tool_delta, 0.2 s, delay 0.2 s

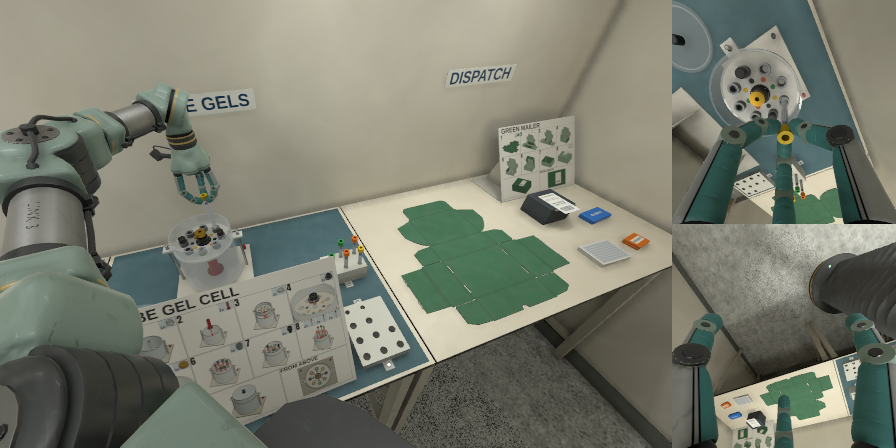R 541 204 -96, 0 100 0, -84 0 54, 142, tips 0 -82 147, 71 41 147, -71 41 147. L -356 429 617, 0 100 0, -32 0 95, 12, tips 0 15 146, 11 -6 146, -12 -7 146. Base. Head 33 40. Camera 1549, 0 65 76, 100 0 0

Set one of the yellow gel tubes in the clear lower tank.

R500500500500500500500 L500500505500500500488t500489495i489508493m510508494 B500500500
